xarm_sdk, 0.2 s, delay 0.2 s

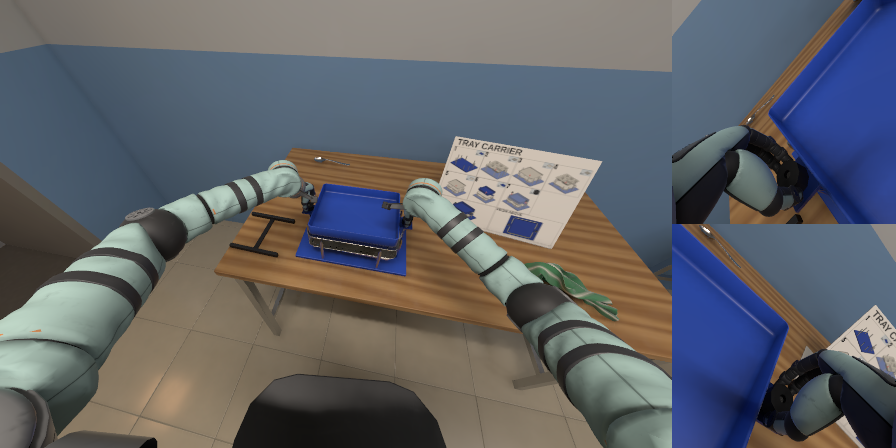R 608 -182 126, -1 0 -100, 94 -33 -1, 22, tips 11 23 104, 19 58 105, 3 57 105. L 651 140 129, -1 0 -100, -98 19 1, 22, tips 10 -25 104, 19 -60 105, 3 -58 105. Base. Head 4 44. Camera 111 7 648, 67 5 -74, 7 -100 0
right.set_servo_cartesian([607.7, -182.5, 125.6, -179.7, 0.0, 70.7])
right.set_gripper_position(234)
right.move_thumb(10.9, 22.7, 104.1)
right.move_index(19.5, 57.9, 105.3)
right.move_middle(3.2, 57.1, 104.8)
left.set_servo_cartesian([651.1, 139.7, 129.1, 179.6, -0.1, -101.0])
left.set_gripper_position(228)
left.move_thumb(10.2, -24.5, 103.7)
left.move_index(18.5, -59.7, 105.2)
left.move_middle(3.2, -57.8, 104.5)
base.move(0.0, 0.0, 0.0)
head.move(4.0, 44.1)

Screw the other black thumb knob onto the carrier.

right.set_servo_cartesian([609.0, -181.5, 126.3, -179.8, 0.2, 61.1])
right.set_gripper_position(288)
right.move_thumb(13.5, 19.7, 104.3)
right.move_index(18.7, 61.7, 105.6)
right.move_middle(3.0, 59.4, 104.7)
left.set_servo_cartesian([651.6, 140.2, 128.2, 179.6, -0.4, -110.9])
left.set_gripper_position(279)
left.move_thumb(9.1, -21.2, 104.0)
left.move_index(17.9, -61.7, 105.4)
left.move_middle(3.0, -60.8, 105.0)
head.move(3.9, 44.0)
